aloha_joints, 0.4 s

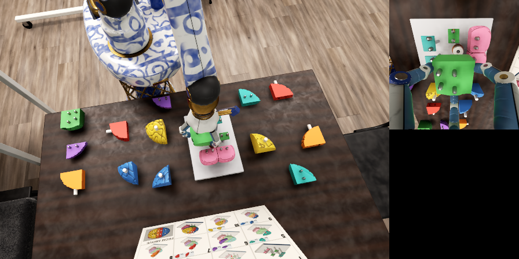R joints -29 33 -20 115 18 35 42, 467 88 900, 0 -1 -100, 70 -71 1, 79, tips 0 -49 147, 41 24 146, -39 23 146. Torso joints 572. Base. Camera 707 -29 1566, -36 14 -92, 43 90 -3
[-0.502, 0.574, -0.347, 2.006, 0.317, 0.611, 0.741, 0.55, 0.000, -0.049, 0.147, 0.041, 0.024, 0.146, -0.039, 0.023, 0.146, 0.572, 0.000, 0.000, 0.000]

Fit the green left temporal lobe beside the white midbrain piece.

[-0.494, 0.581, -0.340, 2.008, 0.325, 0.600, 0.732, 0.45, 0.000, -0.033, 0.144, 0.020, 0.009, 0.141, -0.019, 0.012, 0.141, 0.572, 0.000, 0.000, 0.000]
